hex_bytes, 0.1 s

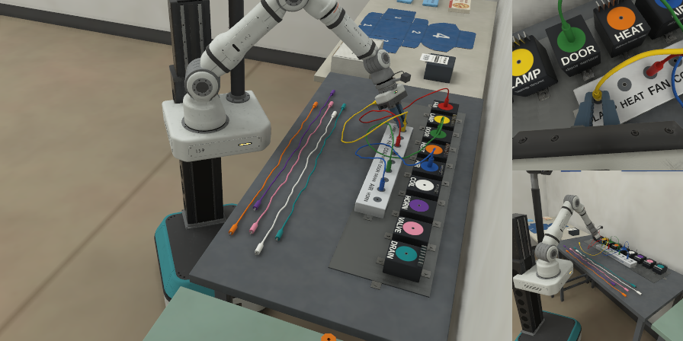R 492 927 1544, 42 82 -39, -69 0 -73, 12. Base. Camera 994, 0 59 81, 100 0 0

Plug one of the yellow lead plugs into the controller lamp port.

800800800800800800BC7800800800
